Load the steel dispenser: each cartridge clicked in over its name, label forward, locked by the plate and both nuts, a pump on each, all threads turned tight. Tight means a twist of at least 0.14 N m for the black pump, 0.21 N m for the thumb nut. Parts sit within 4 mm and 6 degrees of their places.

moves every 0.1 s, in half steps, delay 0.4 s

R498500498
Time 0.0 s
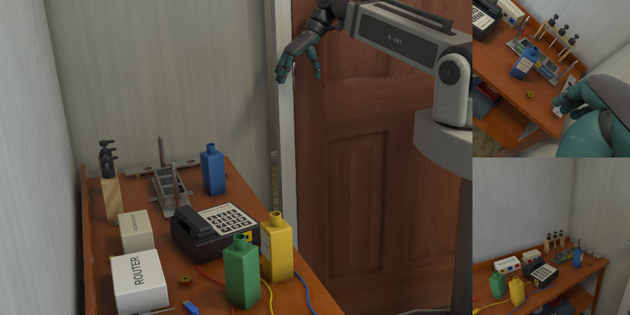C521 R539596651500600500405500468093t515490622i521603619m504605623r487605619l472601598e578551643

hold
Ri501500500r500493502l500498501
Ri502500500m501500500r500464501l501481507
Rm502500500r501442485l504457503
Ri502500500m502500500r503438464l509439482
Rr504460461l509450468
Rr503483471l507473470
Rr501495487l503492483
Rr500498494
R493500493502498500500t500504500i500497501m500496500r500499497l501499497
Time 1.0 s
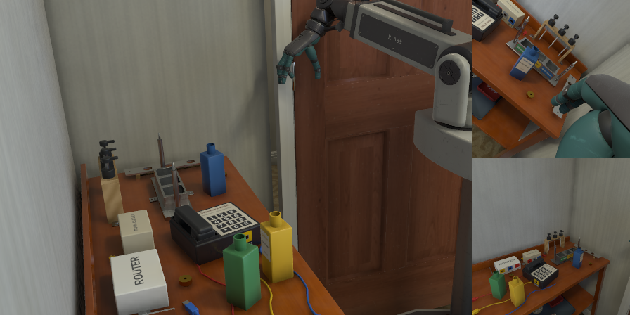C521 R539596651500600500405500468093t515490622i523603619m506605623r488549608l475560603e578551643

R484502484504492501500t500507500i500494502m500493500
R465506463506486501500t500510500i500491503m500490500l501500499
R444508437506482503500t500511500i500492502m500489500
R431510417504480503500t500511500i500491502m500489500
R423514404502478502500t500512500i500491501m500489500
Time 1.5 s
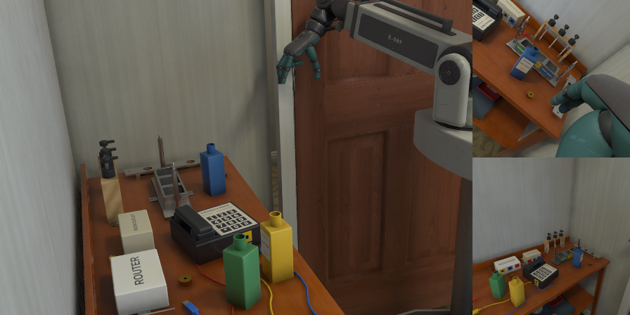C521 R539596650500600501405500468093t515491622i524603619m506604623r491531579l481532572e578551642

R422514398502478502500t500510500i500489501m500489500
R424514394502478502500t500508500i500489500m500488500
R429514391500478502500t500506500i500489500m500488500
R431514387500478502500t500505500i500489500m500495500
R436514384500478502500t500505500i500495500m500495500
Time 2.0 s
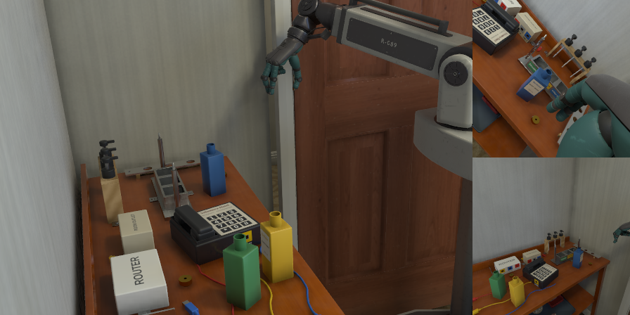C521 R524598633498600505412500452068t515507622i524590623m506588623r491531578l481532571e565553630

R440516382498478502500t500506500i500496500
R446516381498478502500t500501499i499497499m500496499
R451516378498478502500t501517495i499487498m500488496r500499497l501500497
R457516377498478500500t500498500i500499500m500499500r500500499l501500500
R461514375498478500500t500500501i500503501
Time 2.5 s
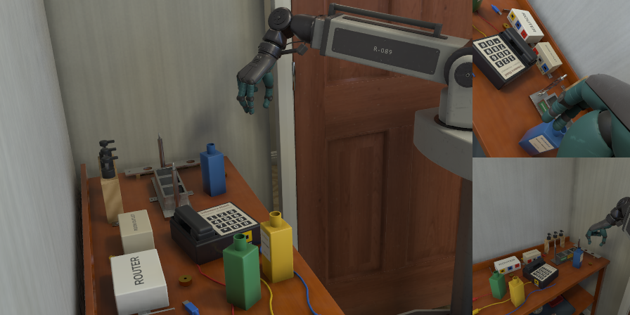C521 R506602605496600506423501436044t515516622i524574623m506575623r491531578l481532571e547556609

R468514374498478502500t499496502m500506502r500501501
R474516373498478502500
R478516374498478500500t500501500
R482516370496478499500
R490514371496478499500
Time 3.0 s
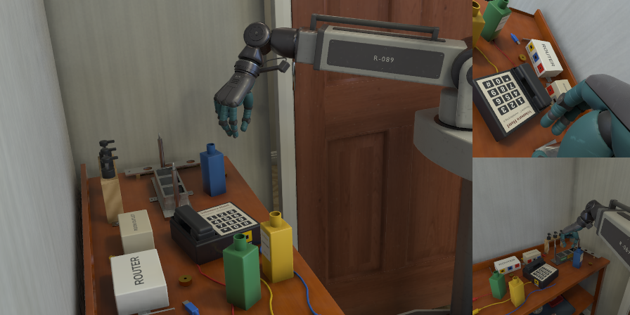C521 R493607568496600505440501420031t515523621i524569623m506569622r491531577l482532570e533559585

R496514370498478500500
R500516371498478498500
R504516371496478497500
R508514372496478497500
R514514373496478497500
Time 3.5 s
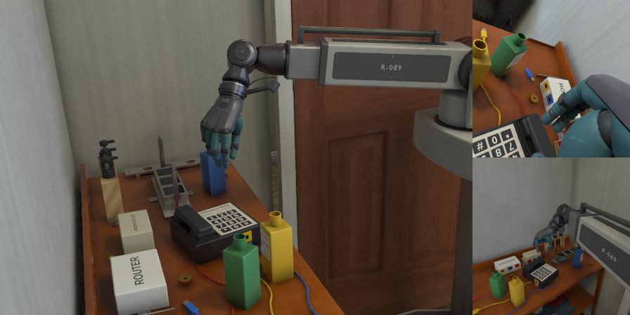C521 R488611533495600503458501409034t515523622i523572623m506572623r491532578l482532570e523563559

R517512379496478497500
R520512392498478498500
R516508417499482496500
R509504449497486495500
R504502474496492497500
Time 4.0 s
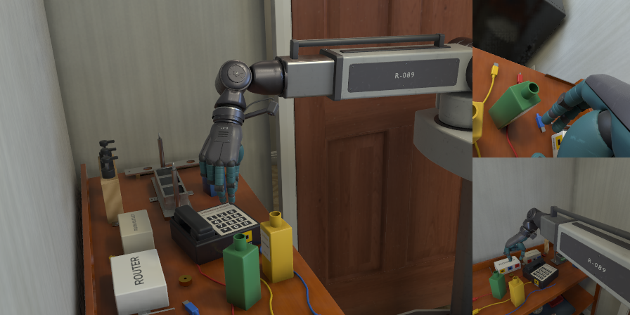C521 R491615497497600501479501402034t515523622i523572623m506572623r491532578l482532570e518566531

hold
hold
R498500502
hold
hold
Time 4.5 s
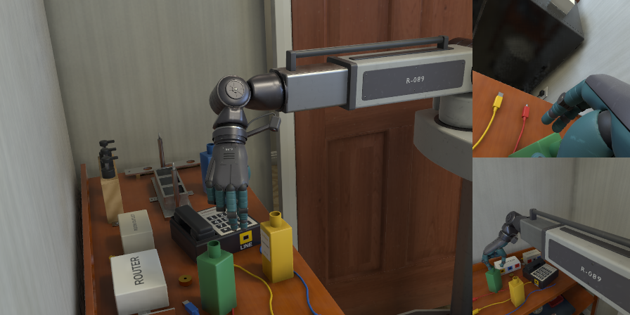C521 R495617477499600500493500400034t515523622i523572623m506572623r491532578l482532570e516568515

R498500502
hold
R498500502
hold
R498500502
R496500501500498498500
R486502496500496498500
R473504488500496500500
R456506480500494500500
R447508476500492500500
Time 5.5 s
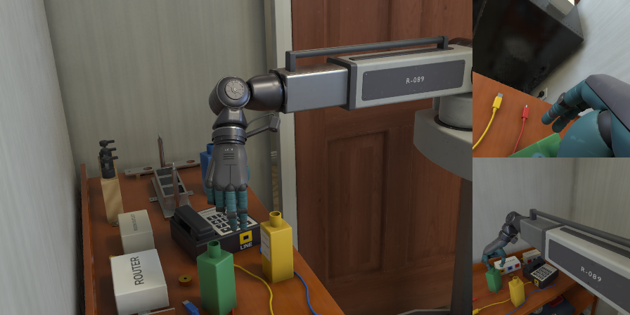C521 R495617477500600500494500400034t515523622i523572623m506572623r491532578l482532570e516568516

R454508481500492500500
R469506488498494500500
hold
R496500499
hold
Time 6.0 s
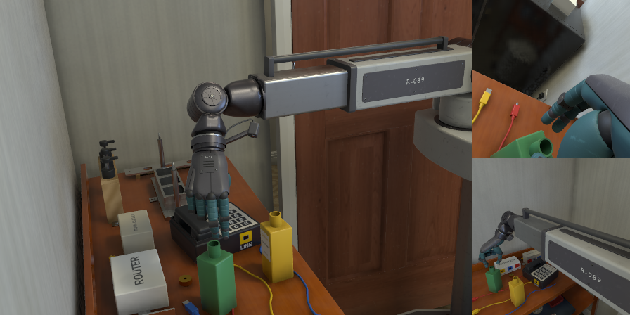C521 R485619472500600500500500400034t515523622i523572623m506572623r491532578l482532570e505569511

hold
R498508502
R498518502t500502500i500496500m500498500
R498528500t500505500i500493500m500495500
R500534500i500493500
R500530500t500504500i500492499m500495500
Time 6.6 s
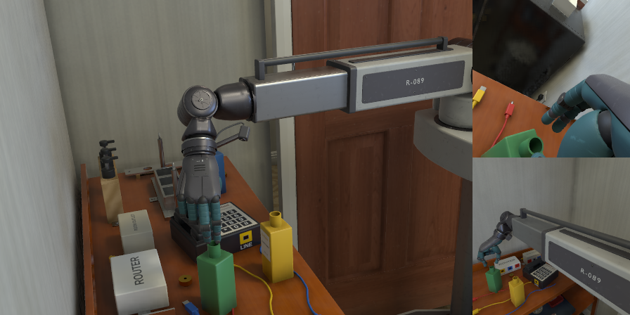C521 R482620471500600499502499400034t515523622i523572623m506572623r491532578l482532570e501570509

R498522502t500504500i500493499m500495500
R498512502t500504500i500494499m500495500
R500504502502500500500t500504500i500501500m500495500
Rt500499500m500495500
Rt500503499i500497499m500498499
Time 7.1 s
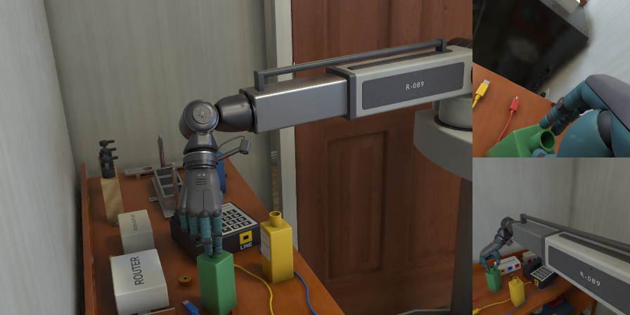C521 R482627471500600500501499400023t515528622i523565623m506567623r491532578l482532570e501576509

Rt501510497i499492499m500495498r500499497l501500498
R498500502t502518494i499490498m500493496r500499496l502499496
Rt501513496i499493499m500495498r500499496
Rr500499496l502499496
Rm500495498r500499496l502499496
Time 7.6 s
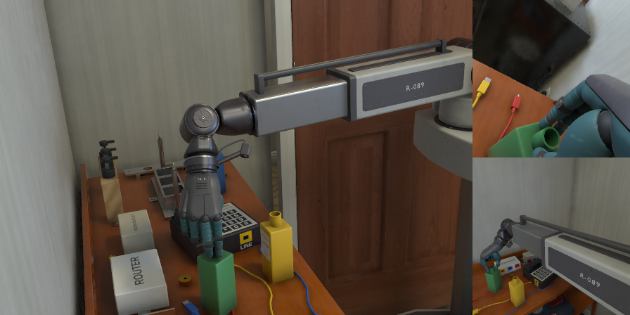C521 R482628471500600500502500400019t515529622i524563623m506562624r491532578l482532570e501577509

Rr500499496l501499496
R498498502r500499496l501499496
R498486502r500499496l501500497
R500468502r500499496l501500497
R497438510500510500500t502514495i498493498m500494497r500499496
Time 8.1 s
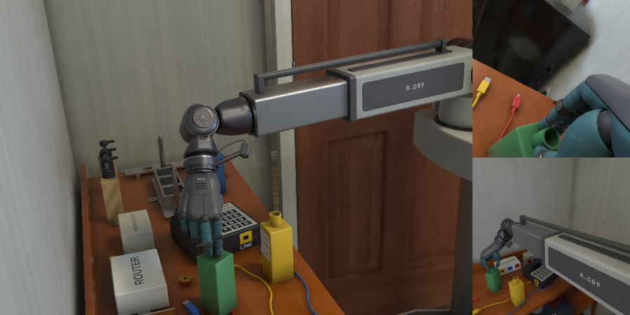C521 R482628471500600500502500400016t515531622i524561623m506562623r492530573l483530565e501577509

R493414523500522500500t502516494i498492498m500493497r500499496
R487404551500534500500t502518494i498491498m499492497r500500496l500501499
R479406574500544500500r500500496
R473414589500550500500t502517494l500501499
R470424597502552500500r500500497
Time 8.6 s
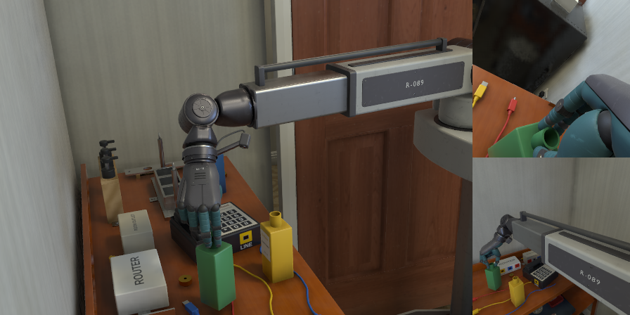C521 R482621472500600501498501400016t515531622i524561623m506562623r492529568l484530559e501571510

R469432603502554500500
R469438607502554500500
R468442611502554500500
R466446610502554500500
R466450612502556500500
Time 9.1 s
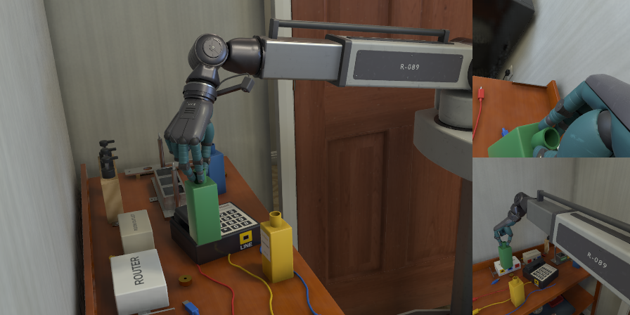C521 R476597492500600500458500409015t515531622i524561623m505562623r492529565l483531557e508550526

R465454616502556498500
R463462618502558498500
R463468618502558500500
R463476616502558500500
R463484618502558500500
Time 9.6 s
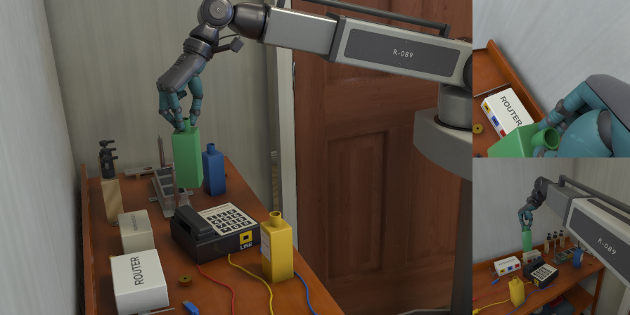C521 R467581522501600500418501443015t515531622i524561623m505562623r492529565l483531557e511537545

R463500616502558498500
R466520612502558498500
R467548602502556498500
R471574591502552500500
R478598568504542501500
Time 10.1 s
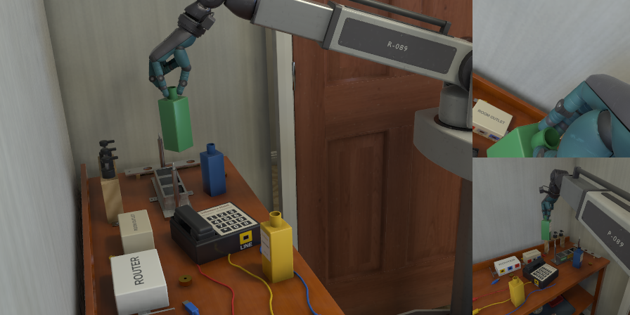C521 R458573551502600499401502489015t515531622i524561623m505562623r492529565l483531557e508530561

R485612546504532499500
R490612527502522498500
R494598511502514500500
R497574504
R498546500500502500500
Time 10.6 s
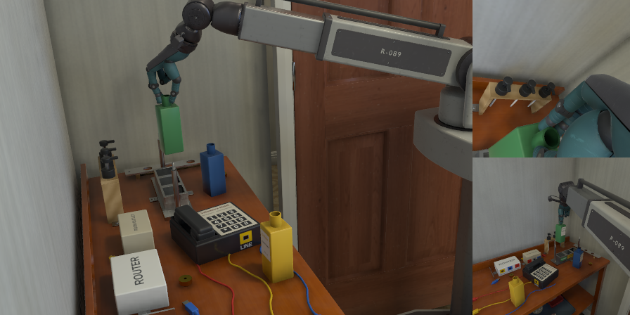C521 R450589580502600498409502542015t515531622i524561623m505562623r492529565l483531557e500543572

R500522500
hold
hold
hold
hold
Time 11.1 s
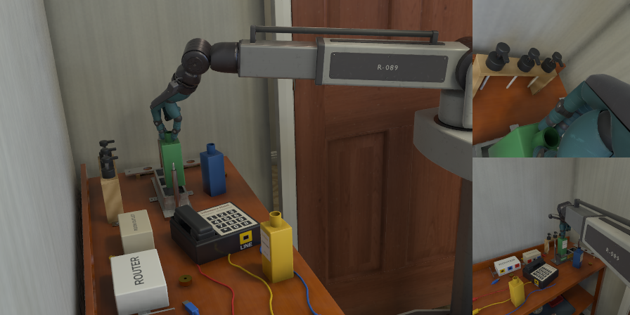C521 R448612584502600499415502553015t515531622i524561623m505562623r492529565l483531557e498562572

hold
R500498498
hold
hold
hold
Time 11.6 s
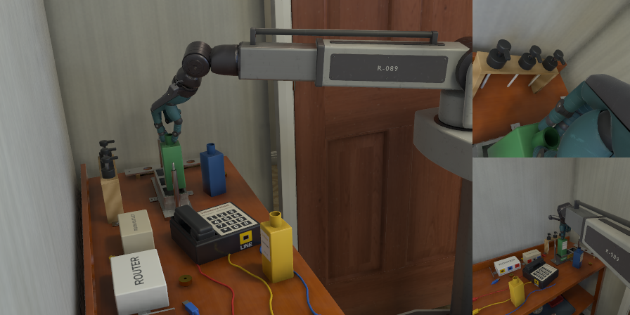C521 R448613584502600499415502553015t515531622i524561623m505562623r492529565l483531557e498563572

R495496495502496502500t501517494
R491494493501494504500
R495496495499496504500
R498498500500498502500
hold
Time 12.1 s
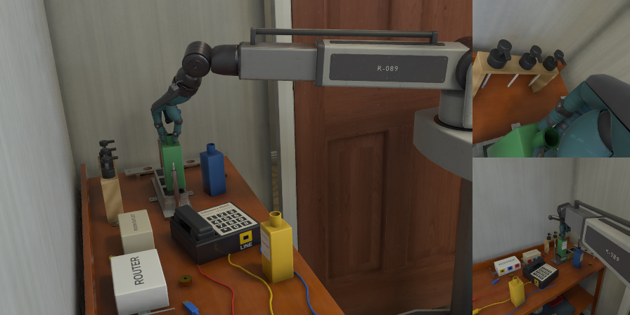C521 R449613584502600499415502553015t515531622i524561623m505562623r492529565l483531557e498563572

hold
hold
R498502498
R498506498500502500500
R500506500
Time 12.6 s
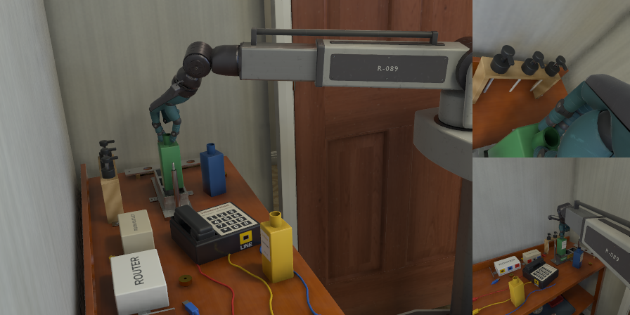C521 R447612583500600499413500550015t515531622i524561623m505562623r492529565l483531557e499563572

R500506500500502498500
R500508500
R498508500500502500500
R498508500
R500506500
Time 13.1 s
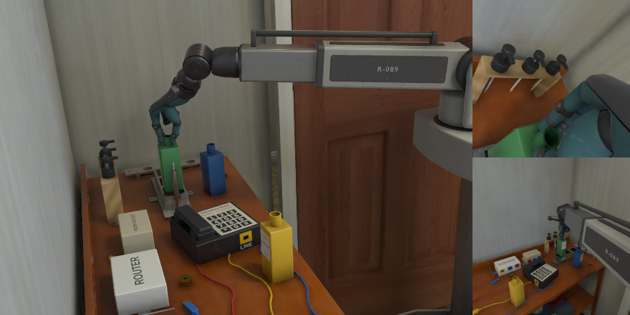C521 R447613583500600499414500551015t515531622i524561623m505562623r492529565l483531557e498564572

R500506500
R500506500
hold
hold
hold
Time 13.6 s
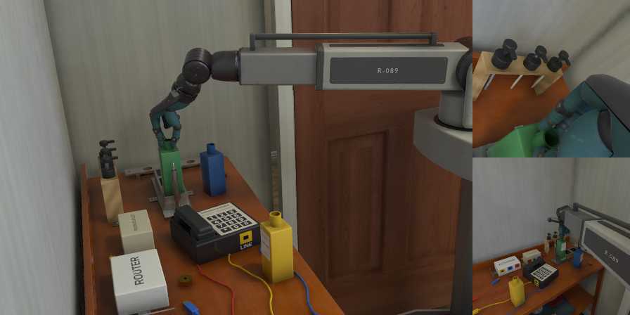C521 R447616583500600499415500552015t515531622i524561623m505562623r492529565l483531557e498566571

R498508500t503521491i498488496m500490495
R498518500t503522490
R500522500t503524490i498486496m500488495
R500520500
R500524500
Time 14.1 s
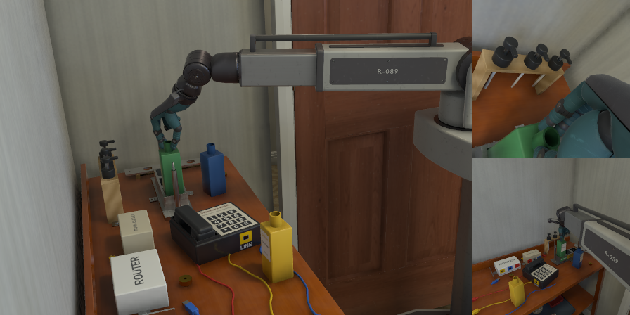C521 R447617583500600499415500552015t515531622i524561623m505562623r492529565l483531557e498567571

R498522500
R498526500
R498532500
R498536500
R498528500
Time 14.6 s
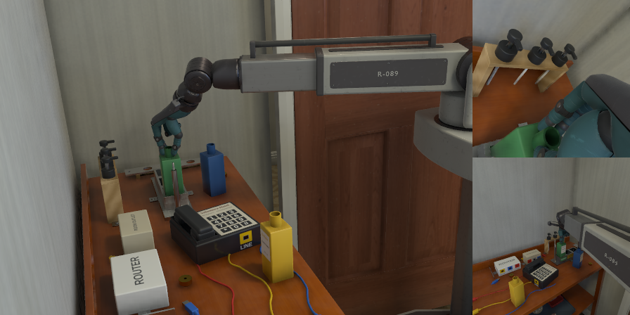C521 R447622583500600499415500552014t515531621i524560622m506561622r492529565l483531557e498571571

R500518500
R500514500
R500508498
R500500498
R500494500
